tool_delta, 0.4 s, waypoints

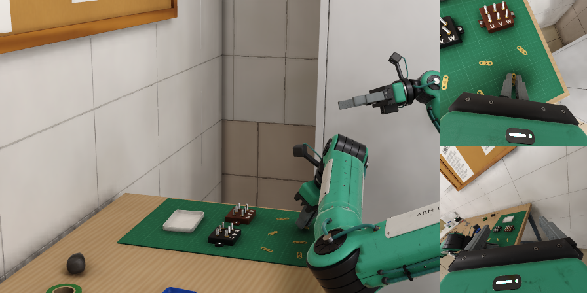R 324 336 1688, -97 16 -17, -12 28 95, 110. L 188 556 1443, -32 85 42, 76 -3 65, 9. Camera 576, 0 26 97, 100 0 0

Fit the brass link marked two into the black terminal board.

R501498500500500500500 L541442478515500479491
